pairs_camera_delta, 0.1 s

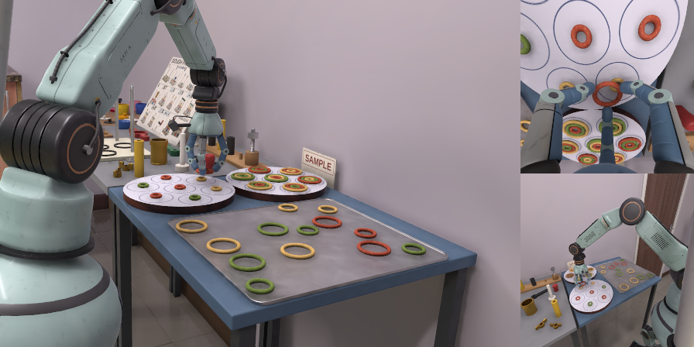R -148 -17 1390, -6 96 26, 7 -25 96, 43, tips 0 -29 147, 26 15 147, -26 15 147. Base. Camera 419, 5 -96 -26

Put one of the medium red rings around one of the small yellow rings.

position x=-10 y=+3 z=+16 rotation rx=+0.4 ry=+0.0 rz=+0.1 grip=-15 thumb thumb_x=+0 thumb_y=+3 thumb_z=-1 index index_x=-4 index_y=-2 index_z=-1 middle middle_x=+4 middle_y=-2 middle_z=-1
